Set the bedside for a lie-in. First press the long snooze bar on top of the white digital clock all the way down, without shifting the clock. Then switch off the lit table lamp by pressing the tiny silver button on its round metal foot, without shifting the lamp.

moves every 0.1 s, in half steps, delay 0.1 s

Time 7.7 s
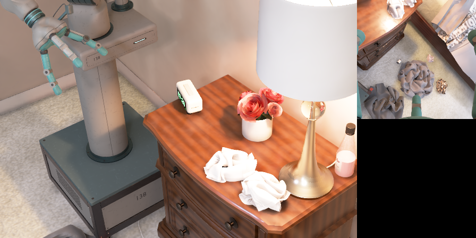C539 R406741617563565456442500418185t500394679i591553679m409553679e394646736

hold
Rt500509504i496498502m504498502
Rt500545512i479490509m521488509
Rt500584508i454477512m544474513
Rt500612487i441471509m556466509
Rt500596470i447474503m551470503
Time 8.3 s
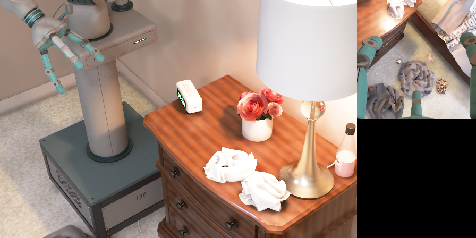C539 R406741617563565456442500418111t500455691i564539689m435537690e394646736

Rt500557473
Rt500521486i491496499m509494499
Rt500506496i498499499m503498498
Rt500493505i491493489m505498489
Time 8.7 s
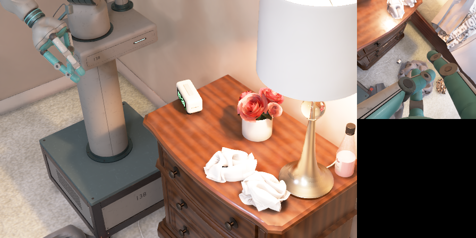C539 R406741617563565456442500418042t500530663i524520690m473514690e394646736

Rt500482511i495492469m507497469
Rt500472516i498493449m500501449
Rt500480510i510502454m494504455
Rt500487506
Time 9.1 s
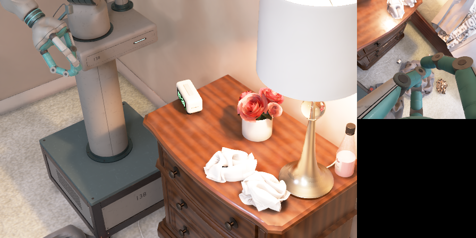C539 R406741617563565456442500418015t500511674i517509652m482510651e394646736

Rt500493502i506504492m496502490
Ri503502497m498501496
hold
R510506509504502499500m499501499
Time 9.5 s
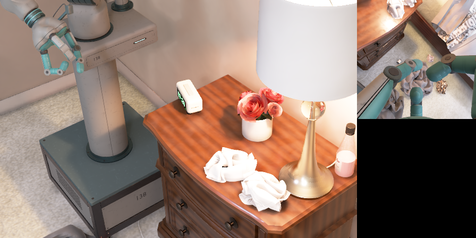C539 R406741617563565456442500418018t500501678i524514634m476514633e394646736

R525516520507506497500i501500499
R543528533513508495500
R556538545518512491500
R565548552523516489500
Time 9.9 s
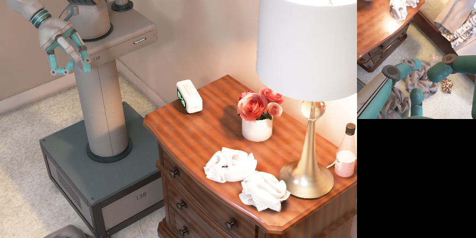C539 R413746622562566458439508422019t500500679i525514632m475514632e395646741

R569552555528516489500
R567552555530518488500
R563550552530518488500
R563550551528518489500
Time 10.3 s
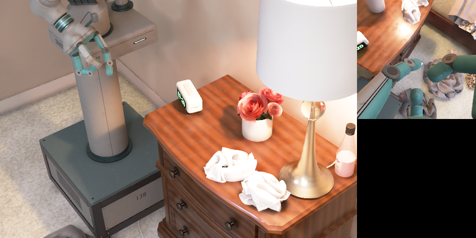C539 R428757635563569464430529435019t500500679i525514632m475514632e394647745

R563548551529520491500
R562546549531520490500
R562544549531520490500
R560546549529520491500
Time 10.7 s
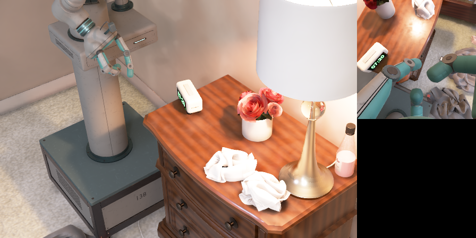C539 R442768646563571470425548455019t500500679i525514632m475514632e393647745

R562544549529520493500
R563542551529520493500
R566540554529520493500
R569542555529520493500
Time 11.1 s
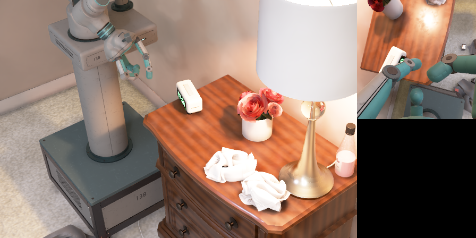C539 R456778657563574476422559479019t500500679i525514632m475514632e393646741

R571542556529520493500
R573544560528520494500
R573546560526518494500
R566548554522514496500
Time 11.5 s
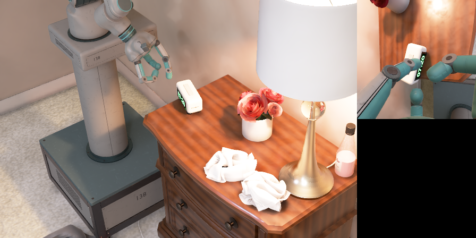C539 R472788670563576482423564505019t500500679i525514632m475514632e399647732

R559550546516510496500
R544550534507506497500
R525544520
R512530508
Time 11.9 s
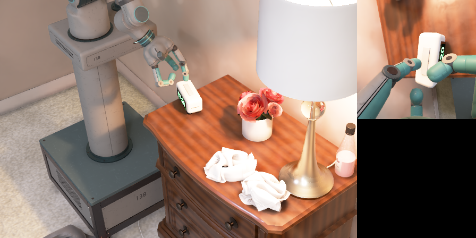C539 R483799679562577485425564517019t500500679i525514632m475514632e407652724

R504512500
hold
hold
hold
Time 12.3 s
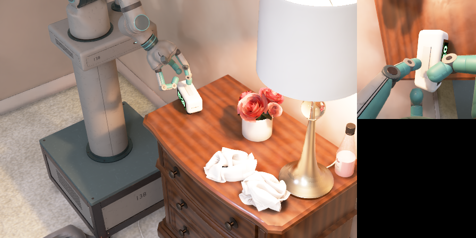C539 R484802680563576485425564517019t500500679i525514632m475514632e408653723

R501502502
R501508502
R500510500
R500510500
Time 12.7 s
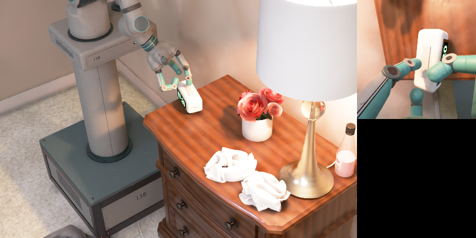C539 R484803680563576485425564517019t500500679i525514632m475514632e408654722

R500510500
R499512503
R500510500
R500510500
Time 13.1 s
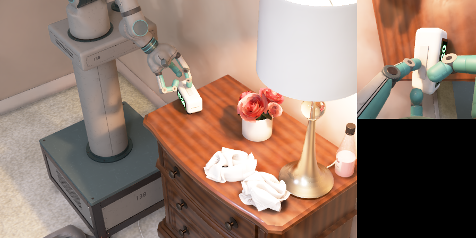C539 R484806680563576485425565517019t500500679i525514632m475514632e409655720

R500510500
R500510500
R498510501
R498512501
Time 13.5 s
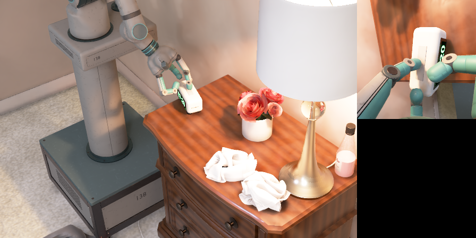C539 R484808680563576485426565517019t500500679i525514632m475514632e410657719

R500514500
R500500500
hold
hold
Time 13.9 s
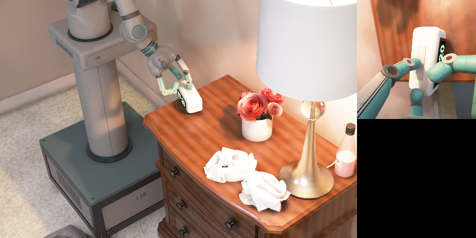C539 R484808680563576485426565517019t500499679i525514632m475514632e410657719

Rt500501500
R500500500
hold
R502496499
R508480493
R518464480
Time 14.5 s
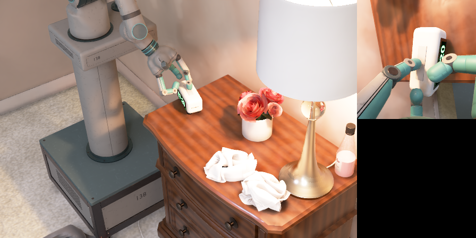C539 R485806680563576485426565517019t500500679i525514632m475514632e410656720

R534464456501500502500
R548472436
R552480419
R549488410500500500500
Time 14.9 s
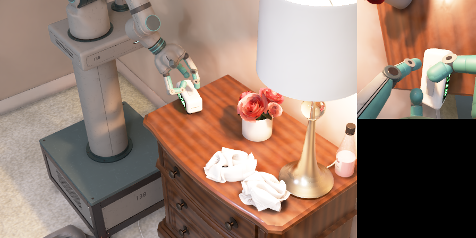C539 R494800667562577486425564517019t500500679i525514632m475514632e415654715

R545492407
R542494404500500500500
R539494403
R537496404498500501500
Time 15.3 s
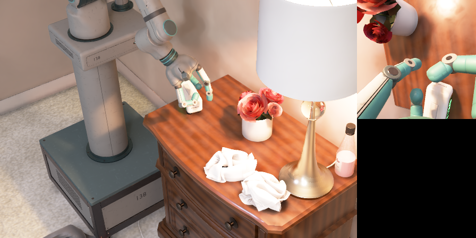C539 R503799646562577487425564517019t500500679i525514632m475514632e423658704

R535496403
R532496401498500501500
R532496401
R535496403
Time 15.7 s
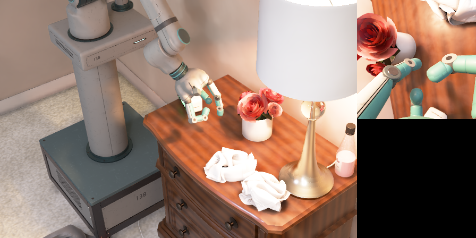C539 R511798624562577488424563516019t500500679i525514632m475514632e429666693

R535498403
R537498402500500500500
R540498405
R543498408
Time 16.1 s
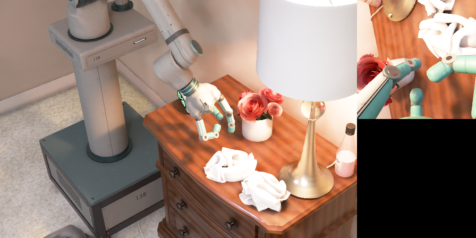C539 R519798602562578489424563516019t500500679i525514632m475514632e435677683

R551502411497500499500
R560504418
R575510434
R588514455
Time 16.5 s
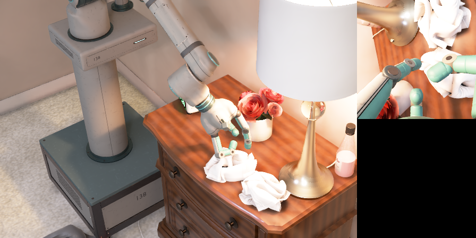C539 R532799584562578489424563516019t500500679i525514632m475514632e443693674

R597522484498500501500
R600524508
R598530530
R593530541
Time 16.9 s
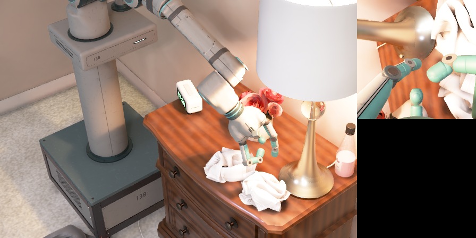C539 R553804584561579489423562515019t500500679i525514632m475514632e454710674

R582532545
R571530539
R555526530
R539520523
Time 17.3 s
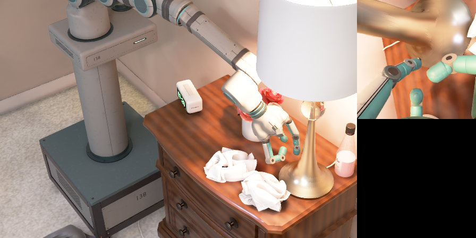C539 R568811592561579488423562515019t500500679i525514632m475514632e461720678

R520508512
R505502502
hold
hold
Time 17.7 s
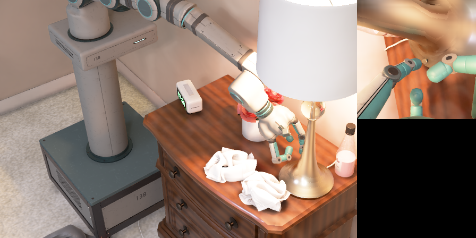C539 R571812594561578488423562515019t500500679i525514632m475514632e463722679

R500502500
R500506500
R501510502
R503510501
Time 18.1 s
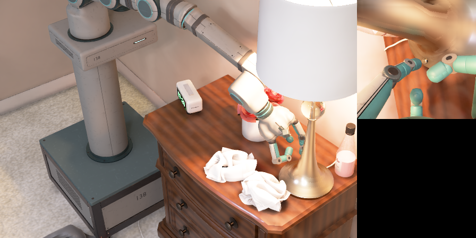C539 R571813594561578488423562515019t500500679i525514632m475514632e463723679

R503510501
R502510499
R502510499
R500510500
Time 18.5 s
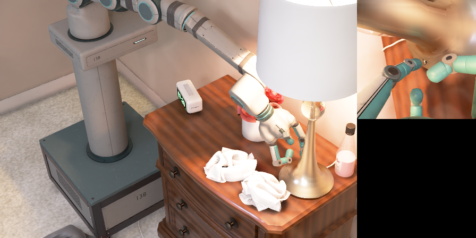C539 R572816594561578488423562515019t500500679i525514632m475514632e463726679

R500510500
R500510500
R500512500
R500510500
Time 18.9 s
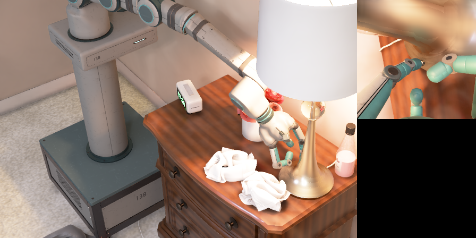C539 R572818594561578488423562515019t500500679i525514632m475514632e463728679

R500512500
R500514500
R499514503t500499500
R499518503
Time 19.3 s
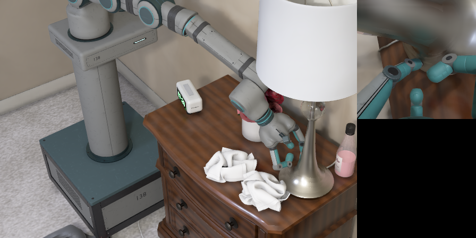C539 R572819594562578488424563515019t500501679i525514632m475514632e463729679

R499522503
R500500500500500500500
R496498501
R498502501
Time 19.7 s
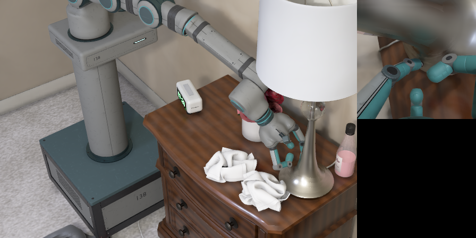C539 R572819594562578487424563515019t500500679i525514632m475514632e463728679

hold
hold
hold
R490486497
R477468490
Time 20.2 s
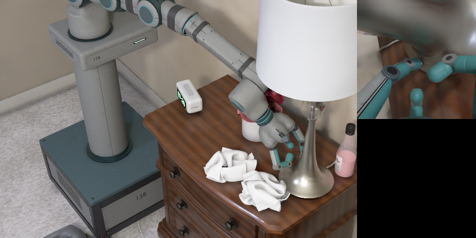C539 R572819594562578488424563515019t500499679i525514632m475514632e463727678

R459452477501500502500
R443448471t500501500
R433446466
R426450465
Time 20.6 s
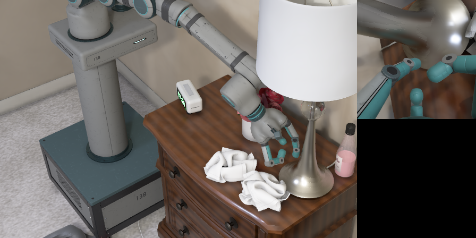C539 R562809589561578487424563515019t500500679i525514632m475514632e457713676

R423450463
R423452463
R422456464
R420456467
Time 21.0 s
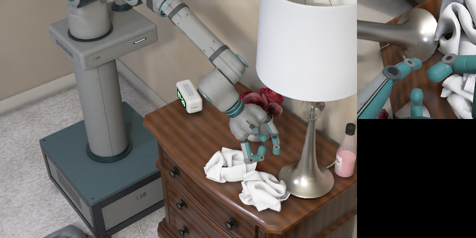C539 R545798581561578487424563515019t500500679i525514632m475514632e448702673

R420456467
R420458471
R420464486
R429470504
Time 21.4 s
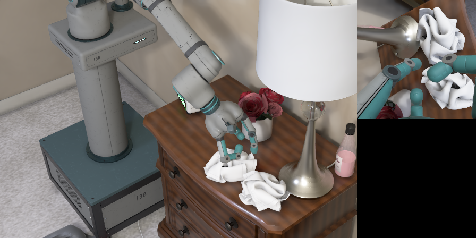C539 R527789574561578487424563515019t500500679i525514632m475514632e439692671

R466488535
R500500556
R500494543
R484482519
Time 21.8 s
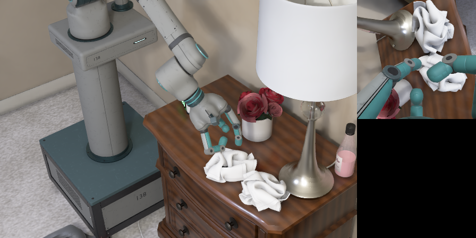C539 R520787582561578488423563515019t500500679i525514632m475514632e435683676

R483484505
hold
hold
hold
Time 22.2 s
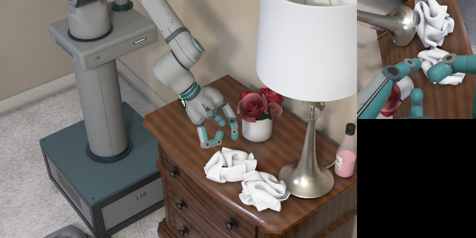C539 R518784583561578488423562515019t500500679i525514632m475514632e434681677

Rt500494502i501501505m499501505
Rt500477508i510506526m490506526
Rt500432510i535520545m464520545
Rt500411501i553530541m447530541
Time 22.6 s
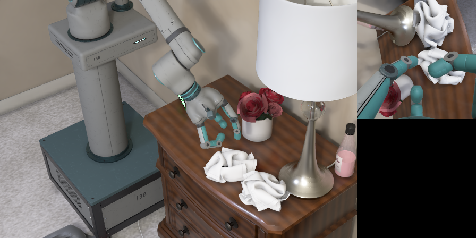C539 R518784583561578488423562515052t500474688i535520658m465520658e434681677

R500498500t500422492i556532521m444532521
hold
Rt500482493
Rm495503498
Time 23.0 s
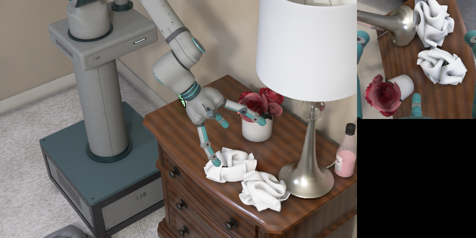C539 R518784583561578488423562515185t500397680i590552679m410552679e434681677

hold
Ri501501500m499501500
hold
hold
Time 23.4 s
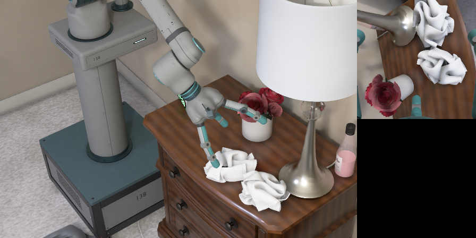C539 R518784583561578488423562515185t500394679i592553679m408553679e434681677

hold
hold
hold
hold
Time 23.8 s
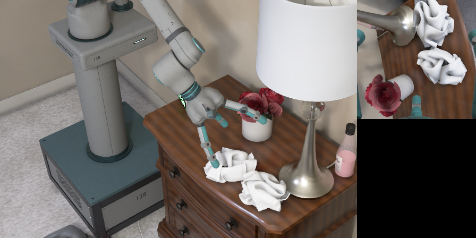C539 R518784583561578488423562515185t500394679i592553679m408553679e434681677

hold
hold
hold
hold
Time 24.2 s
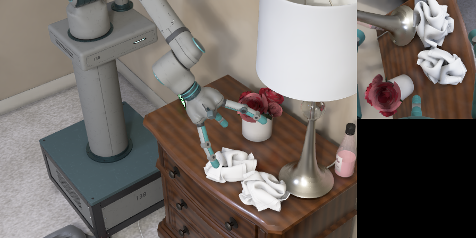C539 R518784583561578488423562515185t500394679i592553679m408553679e434681677

done
